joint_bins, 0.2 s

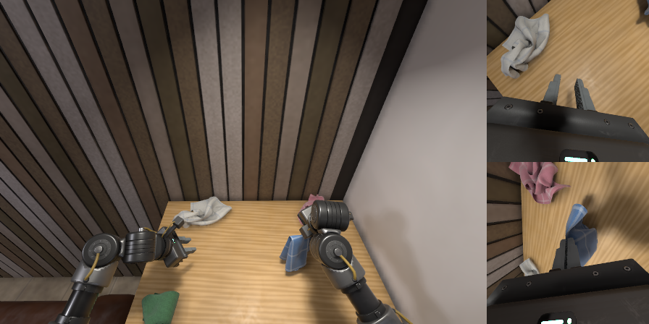R joints 20 11 -28 109 35 -104 57, 547 -212 990, 38 0 -93, -83 -45 -33, 2. L joints 15 17 -6 103 -75 -52 33, 533 183 939, 49 -39 -78, -79 -57 -21, 28. Torso joints 901. Base. Head 0 38. Camera 136 0 1610, 79 0 -62, 0 -100 0

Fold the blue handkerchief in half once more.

126 128 144 126 136 129 129 0 128 128 128 128 128 128 128 66 128 128 128 128 128 128
